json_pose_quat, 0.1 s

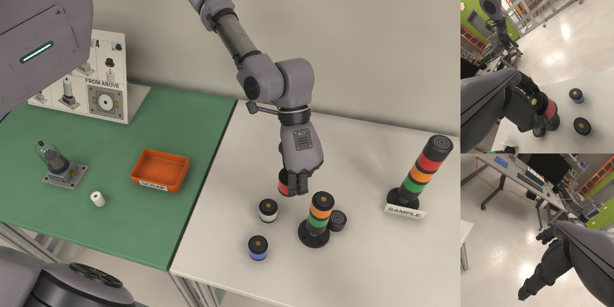R 638 78 238, 0 0 -100, 100 0 0, 96, tips 15 -12 123, 26 105 124, 5 106 125, -16 106 122, -40 102 103. L 255 339 236, -1 0 -100, -77 64 1, 41, tips 15 -18 124, 23 -75 126, 5 -73 125, -12 -43 56, -28 -40 50. Base. Camera 459 -37 902, -43 42 -80, 76 65 -7
{"right": {"position": [0.638, 0.078, 0.238], "rotation": [0.000, 0.707, 0.707, 0.000], "gripper": 0.096, "thumb": [0.015, -0.012, 0.123], "index": [0.026, 0.105, 0.124], "middle": [0.005, 0.106, 0.125], "ring": [-0.016, 0.106, 0.122], "little": [-0.040, 0.102, 0.103]}, "left": {"position": [0.255, 0.339, 0.236], "rotation": [0.001, 0.427, -0.904, -0.003], "gripper": 0.041, "thumb": [0.015, -0.018, 0.124], "index": [0.023, -0.075, 0.126], "middle": [0.005, -0.073, 0.125], "ring": [-0.012, -0.043, 0.056], "little": [-0.028, -0.040, 0.050]}, "base": [0.000, 0.000, 0.000]}

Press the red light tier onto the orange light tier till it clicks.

{"left": {"position": [0.297, 0.355, 0.262], "rotation": [0.000, 0.427, -0.904, -0.002], "gripper": 0.026, "thumb": [0.018, -0.044, 0.118], "index": [0.022, -0.060, 0.123], "middle": [0.005, -0.061, 0.121], "ring": [-0.012, -0.042, 0.056], "little": [-0.027, -0.039, 0.051]}}
